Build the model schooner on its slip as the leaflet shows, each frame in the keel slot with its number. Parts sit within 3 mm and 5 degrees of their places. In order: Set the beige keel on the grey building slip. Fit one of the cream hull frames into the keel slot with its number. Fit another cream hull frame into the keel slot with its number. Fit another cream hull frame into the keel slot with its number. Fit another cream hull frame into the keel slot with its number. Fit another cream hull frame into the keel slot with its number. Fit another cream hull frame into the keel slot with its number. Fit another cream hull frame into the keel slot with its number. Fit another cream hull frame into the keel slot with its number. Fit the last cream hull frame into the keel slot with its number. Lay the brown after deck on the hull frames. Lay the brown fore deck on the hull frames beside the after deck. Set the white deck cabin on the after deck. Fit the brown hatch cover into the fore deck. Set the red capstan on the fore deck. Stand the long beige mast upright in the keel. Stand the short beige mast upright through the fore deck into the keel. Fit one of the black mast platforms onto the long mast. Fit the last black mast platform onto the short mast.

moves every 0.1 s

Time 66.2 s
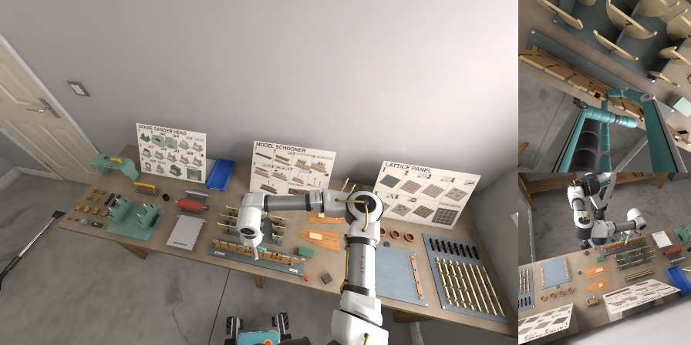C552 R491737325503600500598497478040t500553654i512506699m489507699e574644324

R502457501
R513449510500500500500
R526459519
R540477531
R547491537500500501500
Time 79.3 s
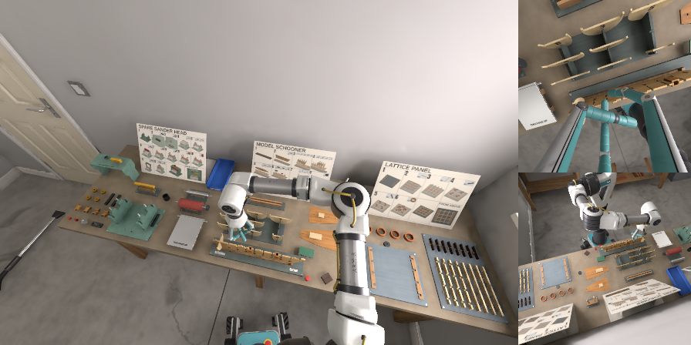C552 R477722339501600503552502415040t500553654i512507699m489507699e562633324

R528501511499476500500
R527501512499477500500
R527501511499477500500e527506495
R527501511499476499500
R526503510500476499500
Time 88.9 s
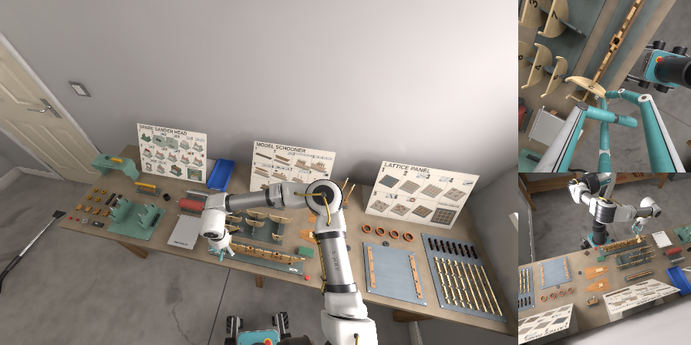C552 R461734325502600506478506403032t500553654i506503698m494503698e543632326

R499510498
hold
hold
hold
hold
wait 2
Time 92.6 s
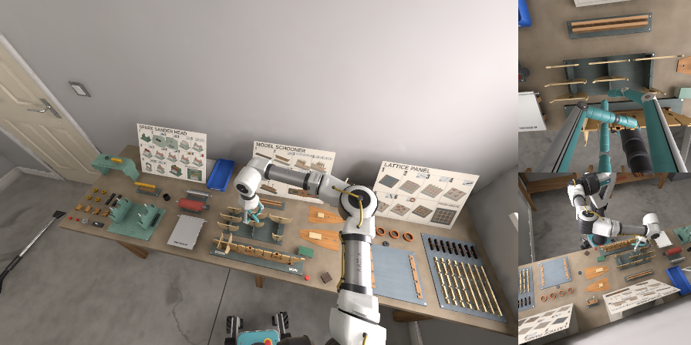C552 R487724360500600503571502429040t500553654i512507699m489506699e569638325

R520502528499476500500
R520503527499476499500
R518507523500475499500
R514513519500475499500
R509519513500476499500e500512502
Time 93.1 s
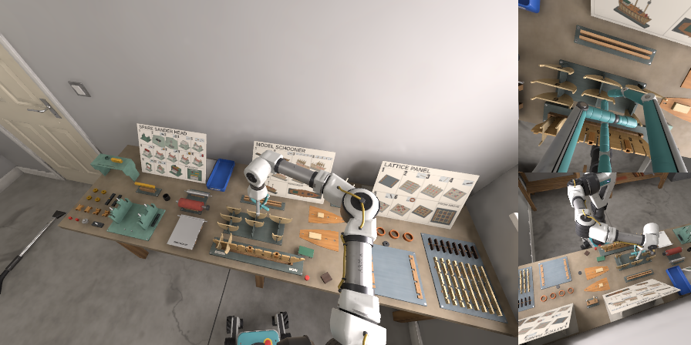C552 R495727371500600501591501458040t500553654i512507699m489506699e572643325

R505524508500477499500
R502519503500484500500
R501510501500491500500
R500502500
hold
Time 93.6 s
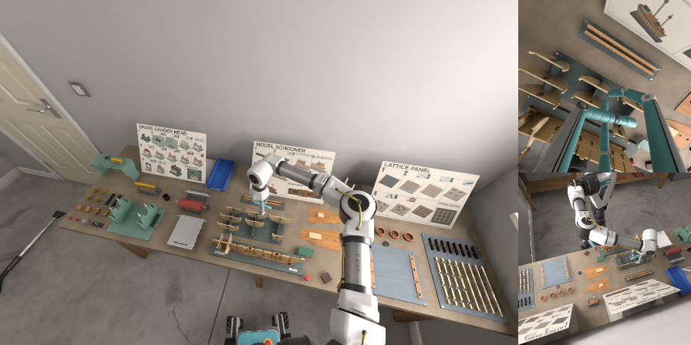C552 R497733373500600500598500479040t500553654i512507699m489506699e571646325

hold
hold
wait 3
R499508499
R499518499
R500526499
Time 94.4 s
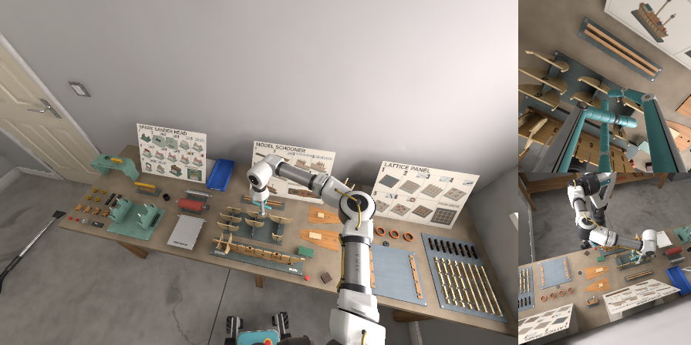C552 R497736373500600500598500479040t500553654i512507699m489506699e571648326

R500525499
R499517499
hold
hold
hold
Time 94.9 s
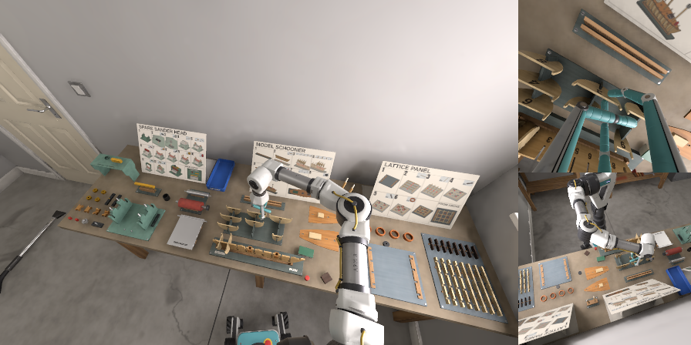C552 R497743373500600500598500479040t500553654i512507699m489506699e570651326

hold
Ri494496498m507496498
hold
Ri494496498m507496498
Ri494497499m507497498
Rm508497497
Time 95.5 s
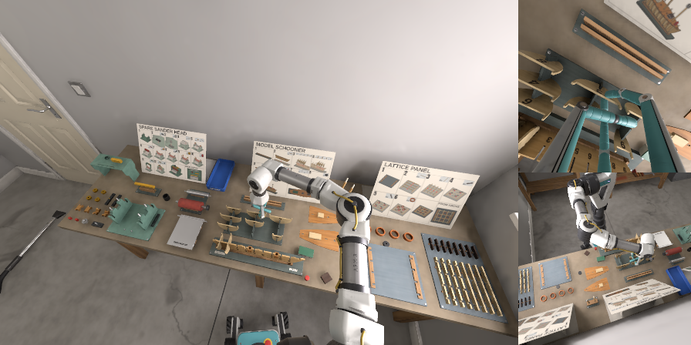C552 R497743373500600500598500479032t500553654i507503698m494502698e570651326

Ri492499498m509498497
Ri490499497
Rm510499497
Ri490500497m510500497
hold
hold
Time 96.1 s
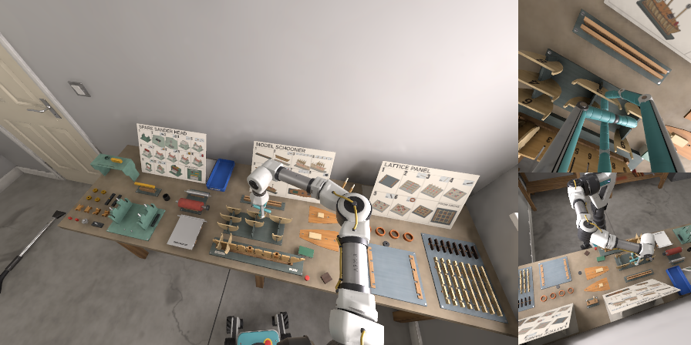C552 R497743373500600500598500479032t500553654i506504698m494503698e570651326

R500487499
R500473499
R499458499
R499450498500501500500
R499448497500507500500
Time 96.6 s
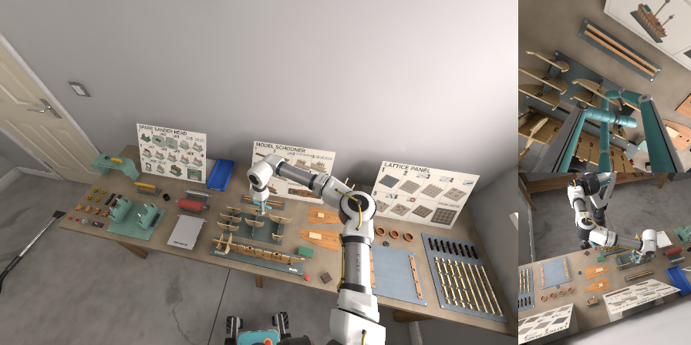C552 R497732373500600501598500479032t500553654i506504698m494503698e571646325

R498451496500514500500
R496459493501520500500e500477496
R493469489501523500500e500481496
R490479483501524500500e500483496
R487486477500524500500
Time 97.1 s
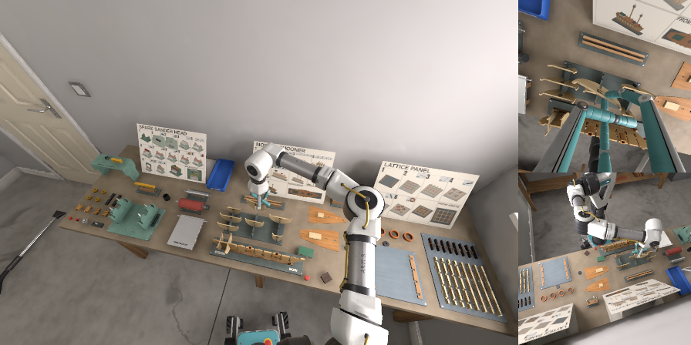C552 R495716370499600502589501454032t500553654i506504698m494503698e572637323

R485492473500524500500
R482495469500524500500
R481498467500525501500
R481499467500525501500
R481499467500525501500
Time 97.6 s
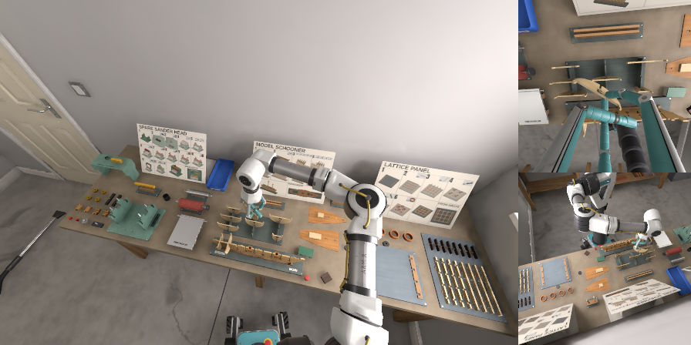C552 R488714358499600502567502425032t500553654i506504698m494503698e571633323

R481499466500524500500
R481499466501524500500
R481499466501525501500
R481499467501525501500
R482499467500525501500
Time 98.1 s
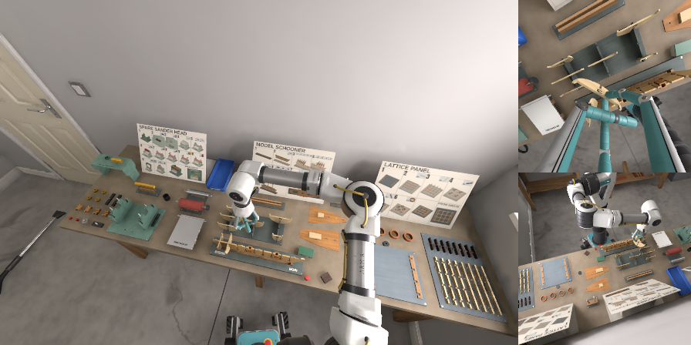C552 R481714345500600504536504407032t500553654i506504698m494503698e567629322

R481499467500524500500
R481499467500524500500e485486498
R482500467500525500500e483487498
R483503469500525501500
R486509476500525501500
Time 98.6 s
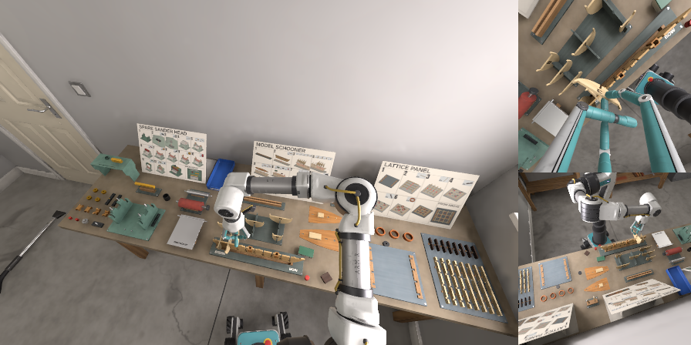C552 R474714331501600504501504400032t500553654i506504698m494503698e560623322

R490516483501523501500
R494514491501517500500
R497508495
hold
hold
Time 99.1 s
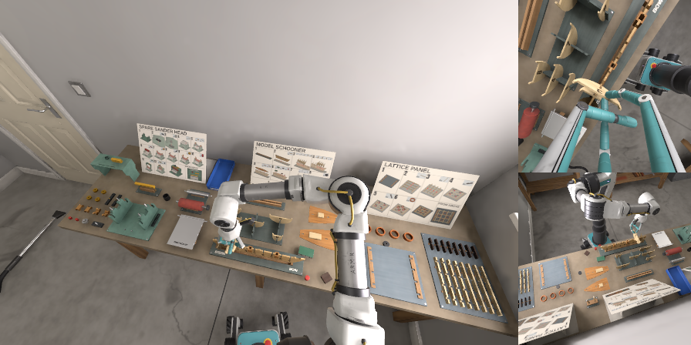C552 R472719327501600505479505402032t500553654i506504698m494503698e556623322

hold
hold
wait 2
R498501499500498499500
R498503498500497497500
R497507498
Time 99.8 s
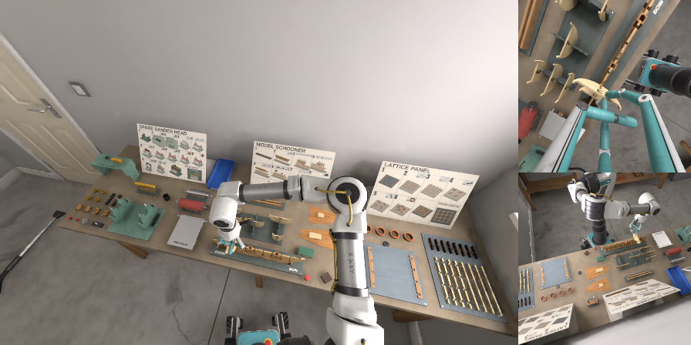C552 R471720327503600505481505402032t500553654i506504698m494503698e555623322

R498511498
R499517499
R500521499
R499519499
R499515499
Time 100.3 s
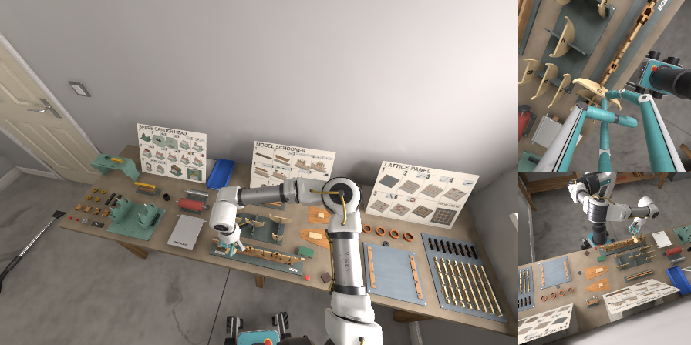C552 R471727327504600505481505402032t500553654i506504698m494503698e553626324

R499511499
R499508499
R499505499
hold
hold
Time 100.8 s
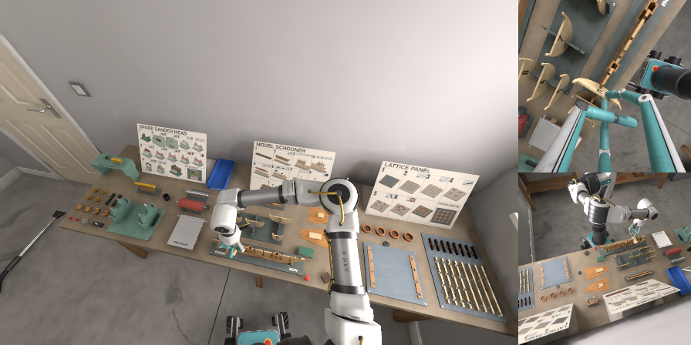C552 R471730327504600505481506402032t500553654i506504698m494503698e552628324

hold
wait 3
R499507499500499500500
R499514499
R499518499
R499515499
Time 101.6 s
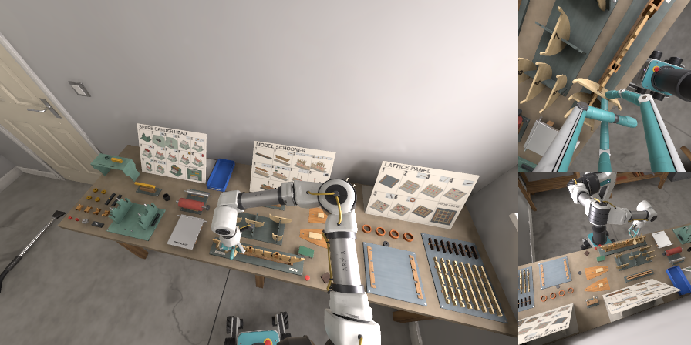C552 R471734327504600505482505402032t500553654i506504698m494503698e552630325

R499509499
R499504499
hold
hold
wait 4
Ri504502499m497502499
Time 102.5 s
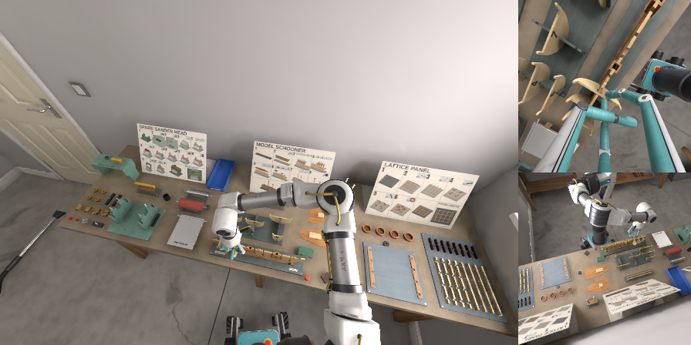C552 R471736327503600505482505402032t500553654i507504698m494503698e552632326

Ri503502499
Ri503502499m497502499
Ri503502501m495503501
Ri502501502m497502502
hold
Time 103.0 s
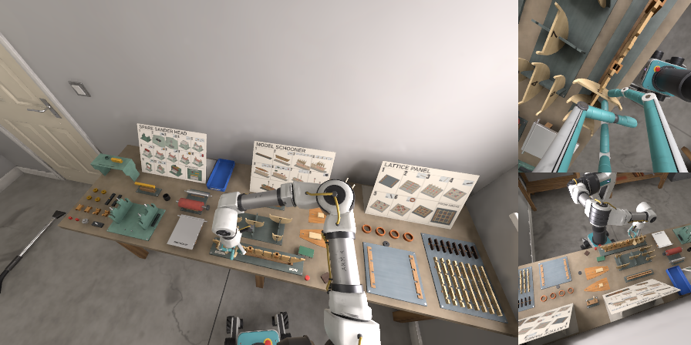C552 R471737327503600505482505402041t500553654i512507699m488507699e552632326

hold
hold
hold
hold
R499477500499499500500
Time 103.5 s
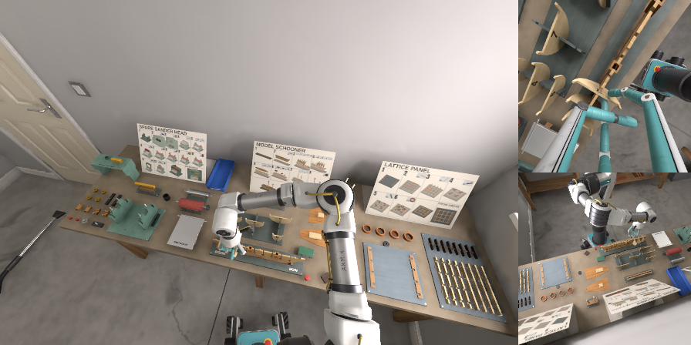C552 R471736327504600505482505402040t500553654i512507699m488507699e552632326

R499457502499497500500
R498453509500491500500
R498465516500484500500m500500501
R497482522499479500500
R496492525499478500500e501506502
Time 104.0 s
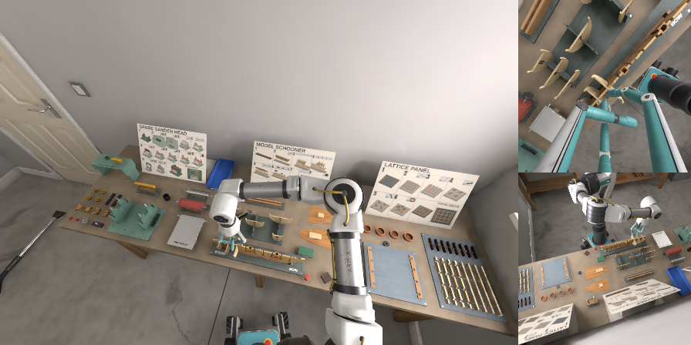C552 R471722333502600504501504400041t500553654i512507699m488507700e555627324

R496498525499477499500
R496500525500477499500
R496502525500476500500
R497502525500476500500
R497501525499476500500
